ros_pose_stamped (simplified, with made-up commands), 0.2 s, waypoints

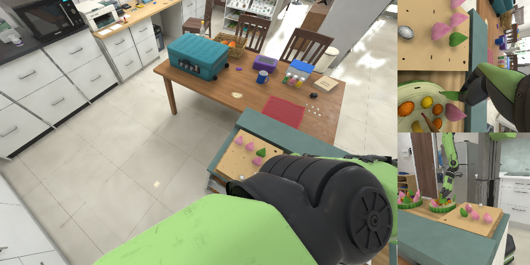R 86 -605 139, -44 -39 -81, 89 -34 -31, 0, tips 15 37 124, 17 54 126, 6 45 63, -10 43 56. Base. Head -28 58. Camera 111 -33 897, 47 -25 -85, -47 -88 0
pose: {position: {x: 0.0862, y: -0.6053, z: 0.1385}, orientation: {x: 0.760, y: 0.573, z: -0.306, w: 0.024}}
gripper: {position: 0.0000}
thumb: {thumb_x: 0.0152, thumb_y: 0.0371, thumb_z: 0.1242}
index: {index_x: 0.0172, index_y: 0.0536, index_z: 0.1259}
middle: {middle_x: 0.0064, middle_y: 0.0446, middle_z: 0.0631}
ring: {ring_x: -0.0099, ring_y: 0.0432, ring_z: 0.0555}
base: {forward: 0.0000, left: 0.0000, turn_left: 0.000}
head: {pan: -0.490, tilt: 1.011}

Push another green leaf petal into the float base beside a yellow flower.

pose: {position: {x: 0.0851, y: -0.6048, z: 0.1362}, orientation: {x: 0.780, y: 0.548, z: -0.303, w: 0.022}}
thumb: {thumb_x: 0.0178, thumb_y: 0.0491, thumb_z: 0.1202}
index: {index_x: 0.0182, index_y: 0.0424, index_z: 0.1209}
middle: {middle_x: 0.0064, middle_y: 0.0446, middle_z: 0.0630}
